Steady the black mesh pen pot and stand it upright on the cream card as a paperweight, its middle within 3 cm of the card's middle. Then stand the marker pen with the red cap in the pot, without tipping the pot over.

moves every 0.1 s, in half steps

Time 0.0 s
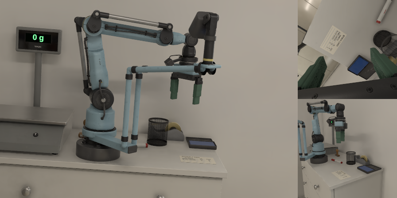C510 R537578681500600500428500569094

hold
R496504507
R488512518500496500500
R477526537500492500500
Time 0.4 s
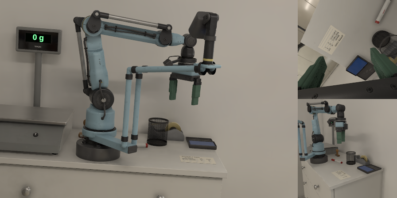C510 R536580684500600500427500568094

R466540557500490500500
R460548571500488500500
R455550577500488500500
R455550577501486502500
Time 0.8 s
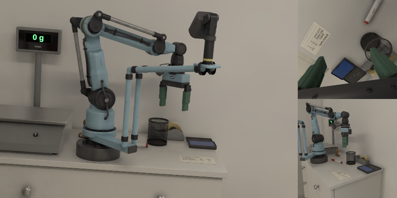C510 R528590698501600499422501562094

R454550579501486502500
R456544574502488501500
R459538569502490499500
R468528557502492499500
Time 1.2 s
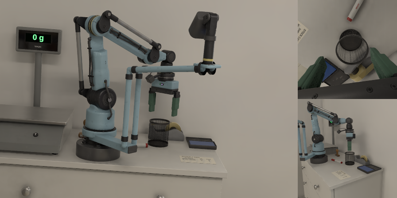C510 R519598712501600500417501555094

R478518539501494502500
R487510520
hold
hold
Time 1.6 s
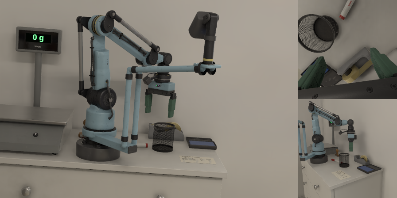C510 R517600716500600500416500554094

hold
hold
R505500488
R509500473
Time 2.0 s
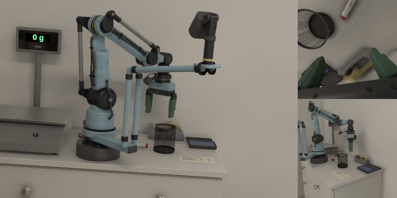C510 R517600715500600500416500554094

R515500448
R518500429
R520500424499500498500
R518500431
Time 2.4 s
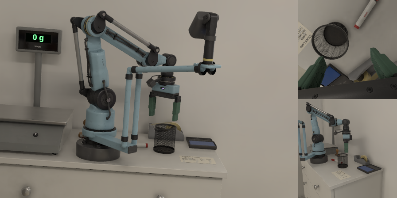C510 R521600701500600500416500554094

R515500448
R507500467
R504500484
hold
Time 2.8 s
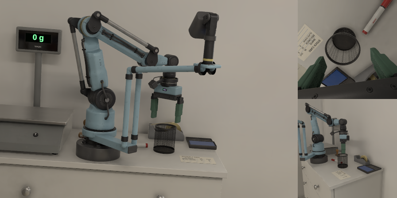C510 R522600695500600500416500554094

hold
hold
R503512489
R505528480
R503552482
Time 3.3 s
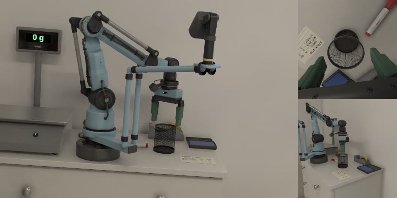C510 R523604693500600500416500554094

R502566493500500500494
R501558498
R500540500
R500520500
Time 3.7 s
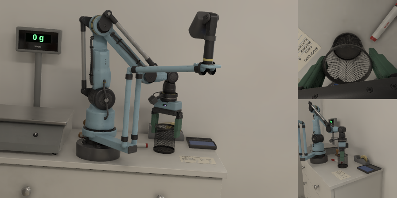C510 R523615692500600500416500554088

hold
hold
R500500500500500500486
hold
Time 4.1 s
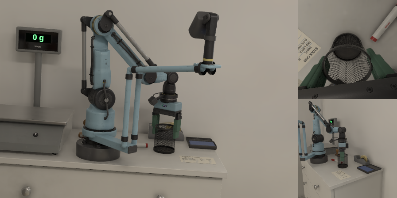C510 R523615692500600500416500554080

hold
hold
R500500500500500500494
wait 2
R500480500
R501458498
R510430493
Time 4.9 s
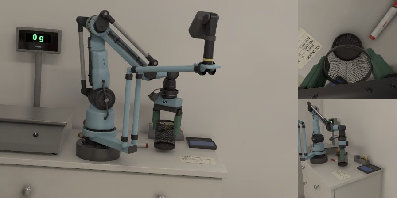C510 R523609692500600500416500554080

R524414483
R552436463
R578468443
R595492432
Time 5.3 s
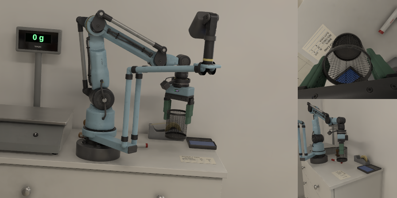C510 R535598684500600500416500554080

R597502431
R589518438
R575530448
R551536465
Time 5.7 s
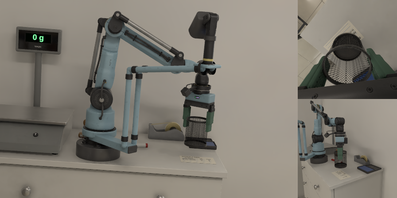C510 R551602672500600500416500554080

R522534483
R507522494
hold
hold
hold
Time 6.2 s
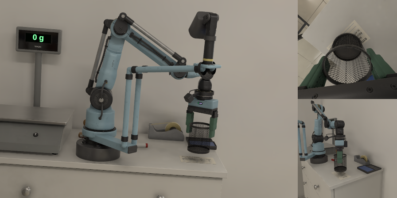C510 R553606671500600500416500554080

R500512500
R500524500
R500534500
R500536500
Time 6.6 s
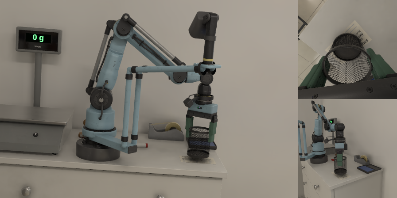C510 R553611671500600500416500554080

R500530500
R500518500500500500514
R500508500
hold
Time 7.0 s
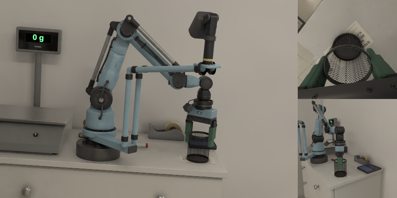C510 R553615671500600500416500554082

hold
hold
hold
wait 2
R500480500500502500500
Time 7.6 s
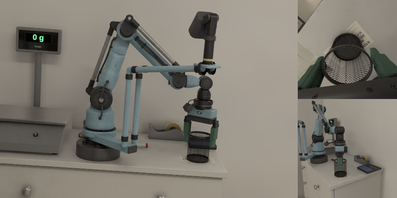C510 R553614671500600500416500554094

R498456501
R495424504501506502500
R488404508499512502489
R464420520497524505500
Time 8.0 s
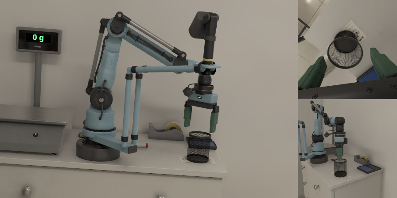C510 R551599672499600499419500559094

R437454534494532508478
R419500545493538510500
R412536549493538510466
R411558552493538512500
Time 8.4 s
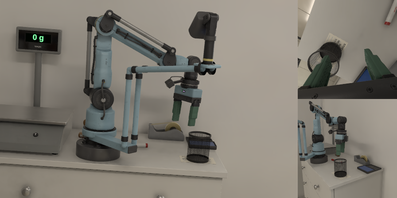C510 R535600681492600496437498577064

R409564552493538512481
R407562553491540513500
R405556555493538512496
R409548554493536512500
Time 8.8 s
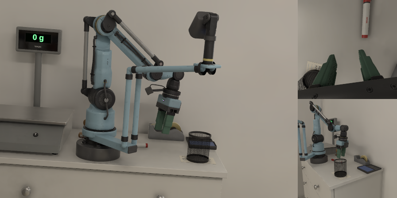C510 R517612692483598493459499591048

R416540550495532512500
R434528539496526509500
R456518527498518507500
R477508515
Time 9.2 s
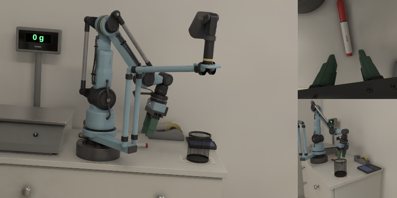C510 R505617699477597494475500597048

hold
hold
hold
R500512500
R498526499
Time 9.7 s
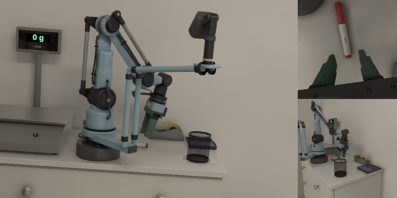C510 R505618699476597494475500597048

R498542499
R498550499500500500481
R498542499
R498528499
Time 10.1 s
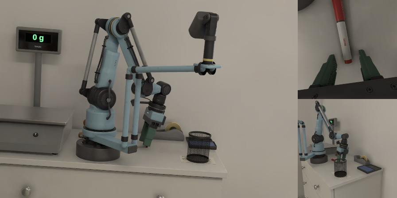C510 R504627699476597494475500597048

R498514501
hold
hold
R500500500500500500471
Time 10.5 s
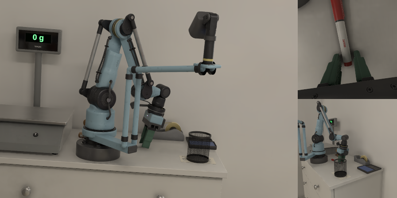C510 R504628699476597494475500597029

hold
hold
hold
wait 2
R502482499501500496500
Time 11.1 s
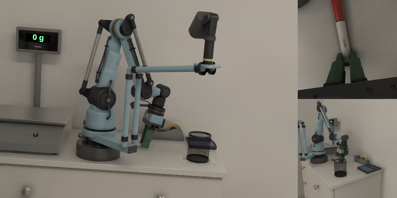C510 R504628699476597494475500597016

R504462499502500491500
R510442497504500484500
R515428496507500479500
R519418495508500475500
